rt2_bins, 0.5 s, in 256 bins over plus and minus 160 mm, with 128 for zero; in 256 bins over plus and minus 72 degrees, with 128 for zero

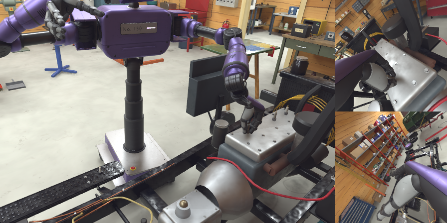R 623 -460 1492, 85 45 -27, 42 -89 -14, 168, tips 26 -19 216, 37 182 218, 7 183 219, -22 184 213, -49 181 180. L 919 359 901, -1 -2 -100, -4 -100 2, 10, tips 25 -63 217, 37 -98 218, 7 -101 220, -22 -95 213, -48 -98 191. Camera 1799 -674 1677, -77 43 -47, 46 88 5

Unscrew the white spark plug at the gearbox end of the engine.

0 128 128 128 128 128 128 0 128 128 128 128 128 128 128 128 128 128 128 128 128 128 128 129 129 132 128 128 172 255 128 128 128 128 128 128 127 129 127 128 128 128 128 128 128
